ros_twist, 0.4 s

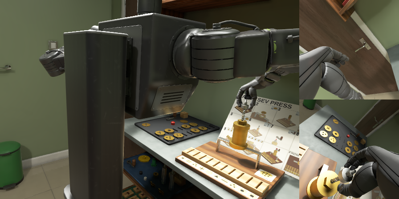R 505 -82 1106, -1 -2 -100, 21 98 -2, 33, tips 13 17 104, 20 62 105, 5 62 105, -8 33 55, -18 33 49. L 294 609 1241, 31 14 -94, -85 -40 -34, 81, tips 13 10 103, 18 -89 104, 3 -90 105, -11 -90 102, -24 -88 86. Base. Camera -290 -459 1304, 60 76 -24, 79 -61 6

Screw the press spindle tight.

right_twist: {linear: {x: -0.002, y: 0.002, z: 0.003}, angular: {x: 0.01, y: 0.00, z: 0.21}}
right_gripper: {position: 0.033}
right_thumb: {thumb_x: 0.000, thumb_y: 0.000, thumb_z: 0.000}
right_index: {index_x: 0.000, index_y: 0.000, index_z: 0.000}
right_middle: {middle_x: 0.000, middle_y: 0.000, middle_z: 0.000}
right_ring: {ring_x: 0.000, ring_y: 0.000, ring_z: 0.000}
right_little: {little_x: 0.000, little_y: 0.000, little_z: 0.002}
left_twist: {linear: {x: 0.000, y: 0.001, z: -0.001}, angular: {x: 0.00, y: 0.00, z: 0.00}}
left_gripper: {position: 0.081}
left_thumb: {thumb_x: 0.000, thumb_y: 0.000, thumb_z: 0.000}
left_index: {index_x: 0.000, index_y: 0.000, index_z: 0.000}
left_middle: {middle_x: 0.000, middle_y: 0.000, middle_z: 0.000}
left_ring: {ring_x: 0.000, ring_y: 0.000, ring_z: 0.000}
left_little: {little_x: 0.000, little_y: 0.000, little_z: 0.000}
cmd_vel: {linear: {x: 0.000, y: 0.000}, angular: {z: 0.000}}
